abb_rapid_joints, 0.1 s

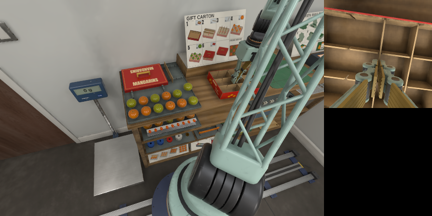R joints 59 34 113 0 32 -38, 392 -591 50, 0 0 -100, -35 -94 0, 2. Torso joints 78. Camera 44 171 640, 53 -32 -79, -52 -86 0
MoveAbsJ [58.5,34.0,113.4,0.1,32.4,-38.4], vmax, fine, tool0;
g_MoveTo 1.6;
Set_torso [77.9];

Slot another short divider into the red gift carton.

MoveAbsJ [58.5,34.1,113.4,0.1,32.2,-38.3], vmax, fine, tool0;
g_MoveTo 11.6;
